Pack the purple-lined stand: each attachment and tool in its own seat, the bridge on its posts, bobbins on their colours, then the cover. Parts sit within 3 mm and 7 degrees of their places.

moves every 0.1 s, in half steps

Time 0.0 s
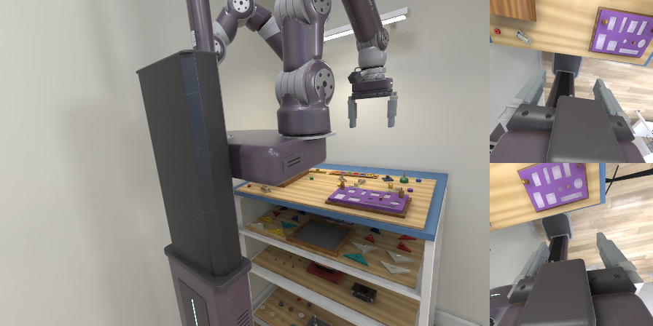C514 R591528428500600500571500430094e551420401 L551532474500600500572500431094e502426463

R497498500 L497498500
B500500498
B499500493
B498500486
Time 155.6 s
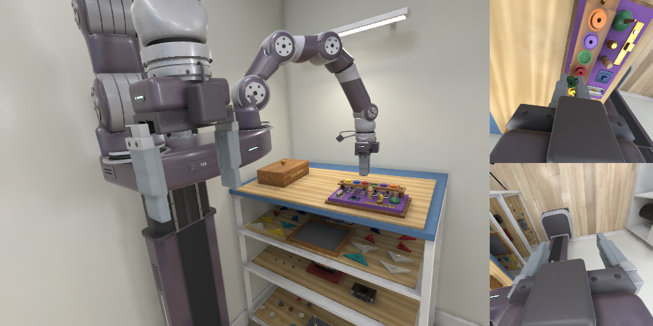C514 R483528314500600500434500425094e453421354 L607579468500600501438501421019e568464457

L526518443499508499500
L514524467
L505518486499502499500
L500508497
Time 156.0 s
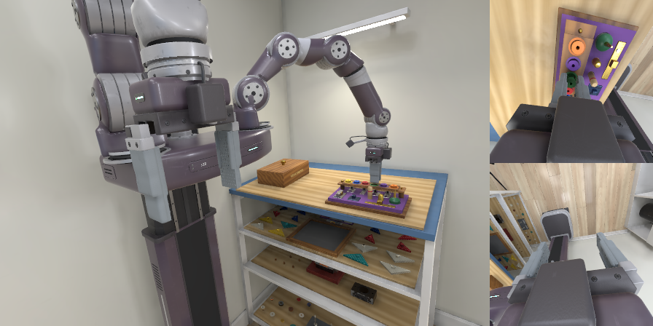C514 R483528314500600500434500425094e453421354 L612583459500600501435500424019e571469452

hold
L497498500
hold
hold
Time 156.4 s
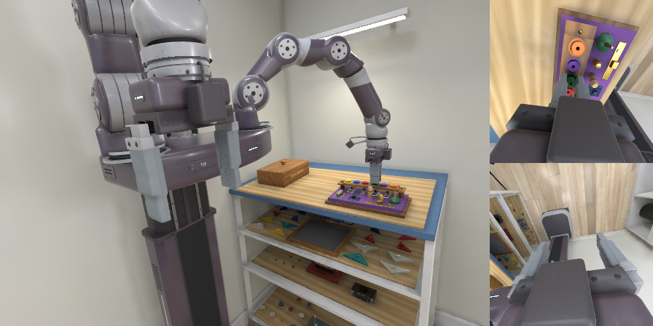C514 R483528314500600500434500425094e453421354 L612584459500600500435500424019e571469452

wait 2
L496498502
hold
L496496502
hold
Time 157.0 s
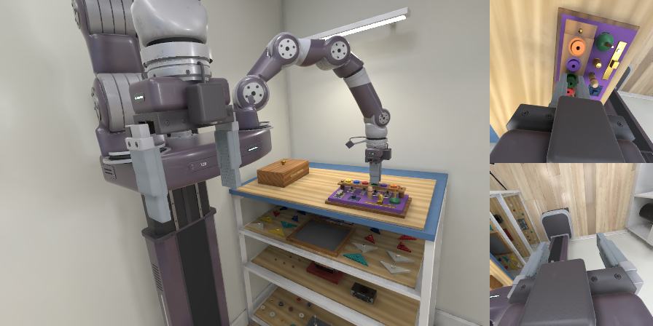C514 R483528314500600500434500425094e453421354 L611584460500600500435500424019e571469452

hold
hold
L497504500
L497508500
L499508501
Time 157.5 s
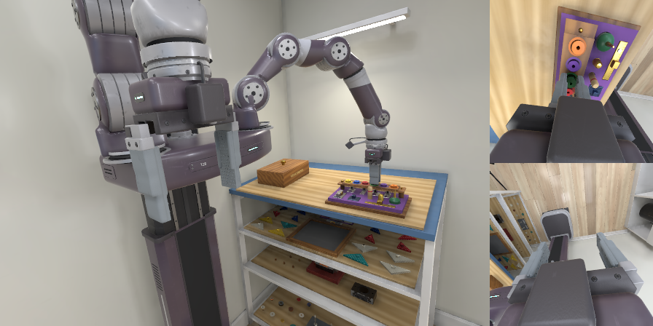C514 R483528314500600500434500425094e453421354 L611585460500600500435500424019e571470452

L499504501
L497502500
L496502499
L496502499
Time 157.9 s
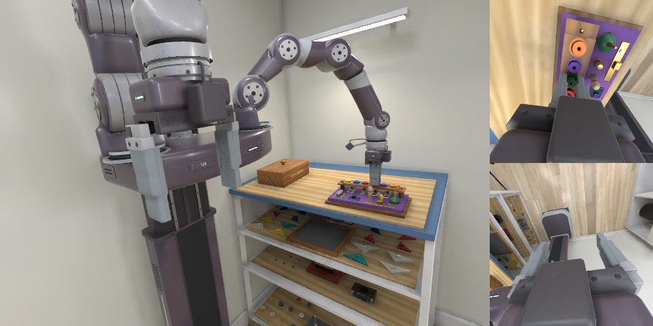C514 R483528314500600500434500425094e453421354 L611586460500600500435500424019e571471452

hold
hold
hold
L499498501
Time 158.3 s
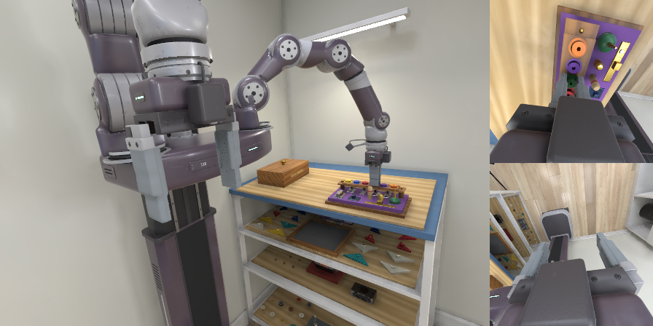C514 R483528314500600500434500425094e453421354 L611586460500600500435500424019e572471452

L497500500501500499510
L497500500501500499509
L497498500500500500500
hold
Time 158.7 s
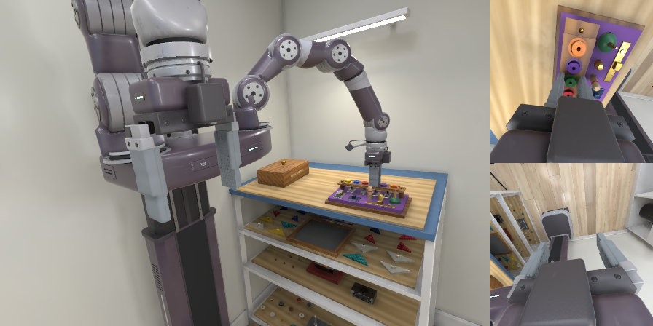C514 R483528314500600500434500425094e453421354 L611586460500600501435501424028e572471452

L497494500
L493474507500498500500
L482452519500494500500
L459442549500488500500
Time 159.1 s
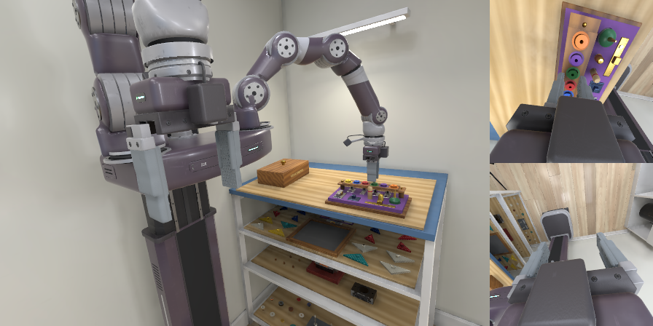C514 R483528314500600500434500425094e453421354 L609580463500600501438501422028e570467453

L437444578500482500522e452446545
L424462596500478500500e449458557
L418478605500476500500e453472562
L419490607500474500500e457484564
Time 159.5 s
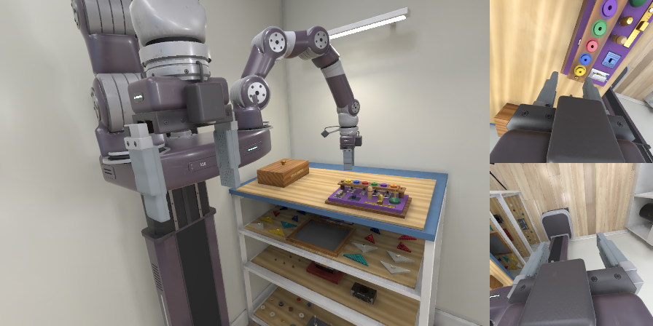C514 R483527314500600500434500425094e453421354 L594573483501600500451501413050e560458464

L417496609501472501500e455492565
L416498607501472501500e454498567
L414498609501472501500e451500567
L416500607501472501500
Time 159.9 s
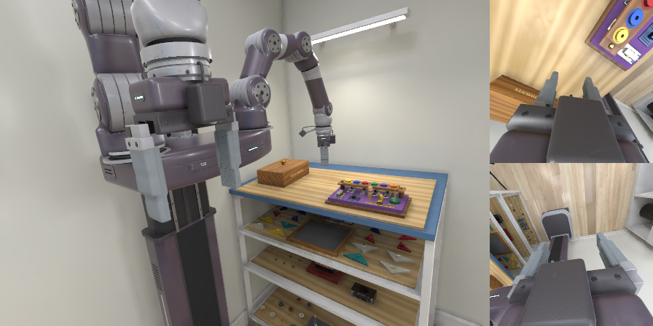C514 R483528314500600500434500425094e453421354 L577573505501600500469500405050e550456478

L414500609501470501500
L416498607501472501500
L416498610501472501500
L417498609501474501500
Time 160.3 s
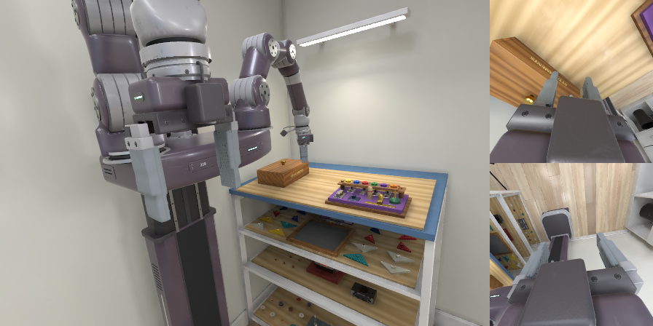C514 R483527314500600500434500425094e453421354 L560573527501600500489500401050e539458491

L419498607501476501500
L424498599501478501500
L432498587503482503500
L446498570503488503500
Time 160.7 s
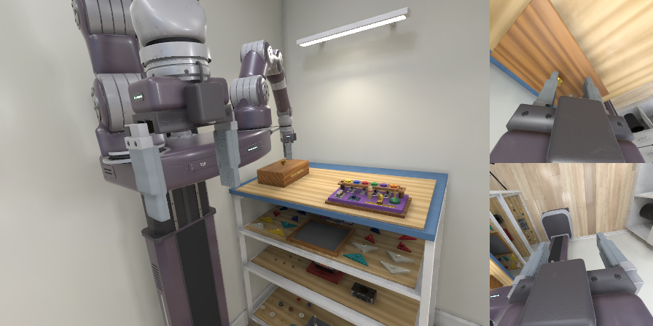C514 R483527315500600500434500425094e453421354 L545573547500600500503500400050e529463502

L459498549501492501500
L478500526
hold
L500500500
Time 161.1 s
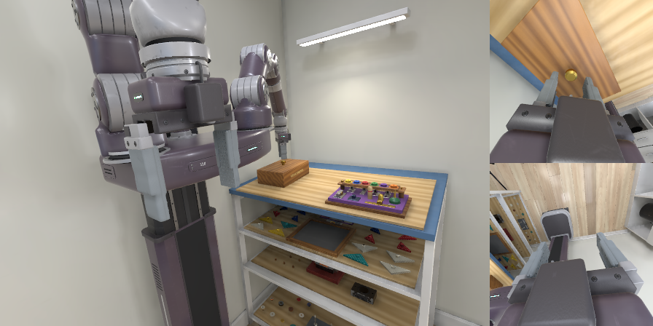C514 R483527315500600500434500425094e453421354 L541574552500600500505500400050e526466505

hold
hold
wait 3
L501498496
hold
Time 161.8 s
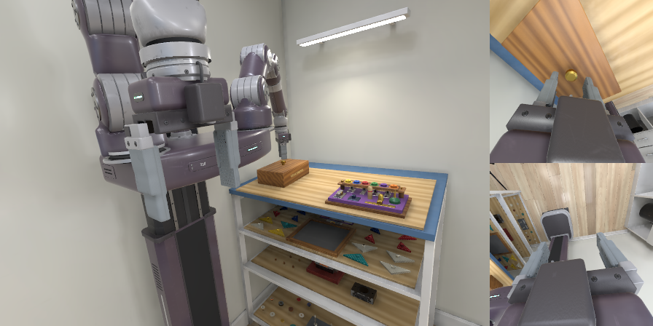C514 R483527315500600500434500425094e453421354 L541574552500600500505500400050e526466505

L501498496
hold
hold
L496518499500498500492
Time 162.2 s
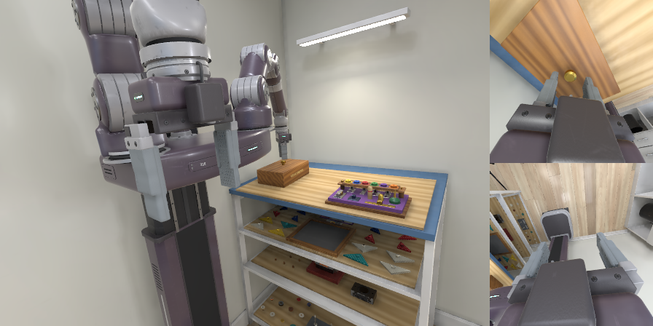C514 R483527315500600500434500425094e453421354 L541574551500600500505500400050e526466505

L493536499
L494542497
L497534497
L497520497
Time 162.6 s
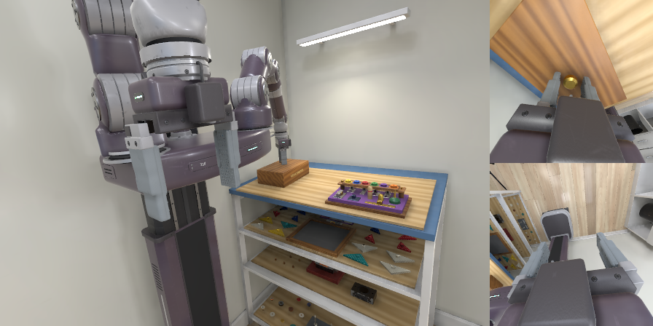C514 R483527315500600500434500425094e453421354 L540582551500600500506500400042e526472507

L499504499
hold
L500496497501500499470
hold
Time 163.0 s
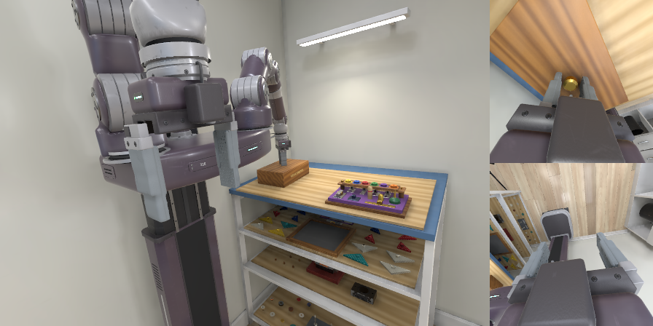C514 R483527314500600500434500425094e453421354 L540582551500600500506500400024e526472507

hold
hold
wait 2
L504472493500506500500
L511446483500512500500
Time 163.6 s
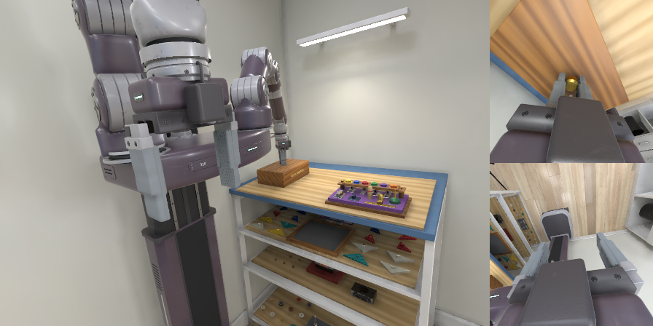C514 R483527315500600500434500425094e453421354 L540582551500600500506500400025e526471507

L524426460500522500500
L539420432500532500500
L551430413500538500500
L559448405499542501500
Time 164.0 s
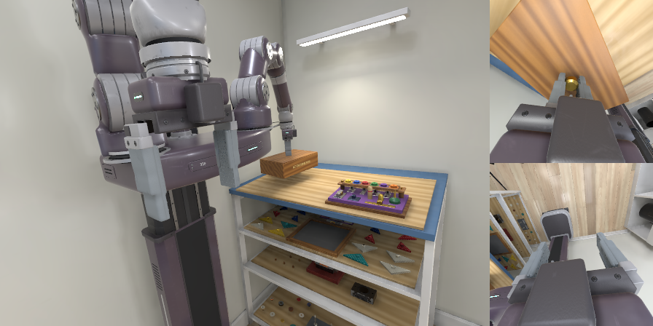C514 R483527314500600500434500425094e453421354 L548567539500600501484501401025e529456497

L563464400499544501500
L563474400500546500500
L563484397500550500500
L562490396499552501500
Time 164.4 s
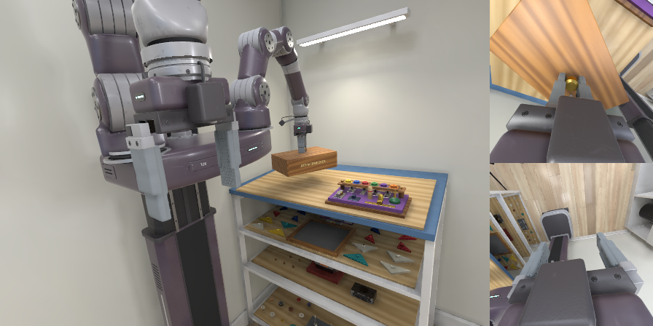C514 R483527315500600500434500425094e453421354 L562562519500600501452501412025e536448484

L563494395497552500500
L566494395499552499500
L563496397499552499500
L563496397500552500500
